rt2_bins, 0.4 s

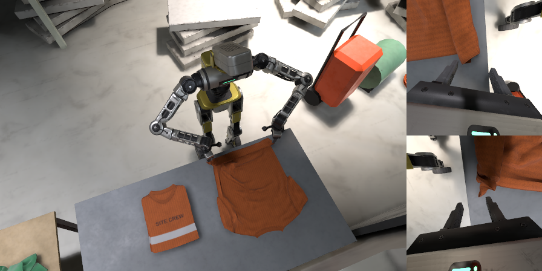R 349 -234 866, 0 0 -100, 99 16 0, 52. L 370 228 866, -1 0 -100, -92 38 1, 72. Base. Camera 967 -422 2430, -44 13 -89, 35 94 -4

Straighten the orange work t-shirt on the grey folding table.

0 140 129 128 128 129 42 134 142 128 128 129 127 226 89 128 128 128
